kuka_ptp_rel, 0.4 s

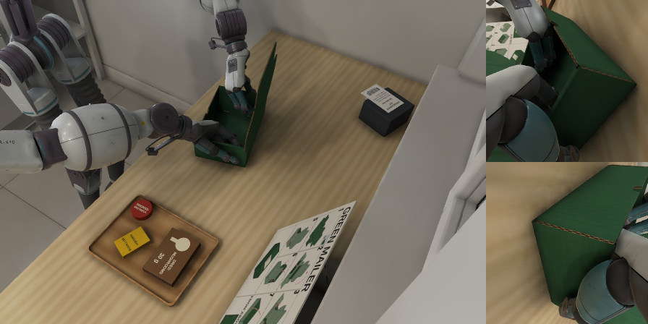R joints 52 43 -85 101 5 -27 -25, 650 -61 35, 85 -6 -52, -8 96 -26, 5, tips 17 50 153, 29 77 153, 6 73 153. L joints 43 52 -68 104 48 -29 -40, 614 168 37, 53 9 -84, -14 99 2, 27, tips 21 -37 152, 30 -87 155, 7 -83 154. Torso joints 566. Base. Camera 945 -738 928, -23 59 -78, 92 39 2

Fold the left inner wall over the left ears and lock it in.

R: PTP_REL {A1 -0.07, A2 0.02, A3 0.04, A4 0.15, A5 -0.09, A6 -0.14, A7 0.00}
R: GRIP(0.0)
L: PTP_REL {A1 6.91, A2 -3.43, A3 -2.79, A4 -6.22, A5 19.39, A6 -13.62, A7 -4.64}
L: GRIP(10.8)
L: SET_index({index_x -1.2, index_y 2.2, index_z -1.5})
L: SET_middle({middle_x -0.2, middle_y 1.8, middle_z -0.5})
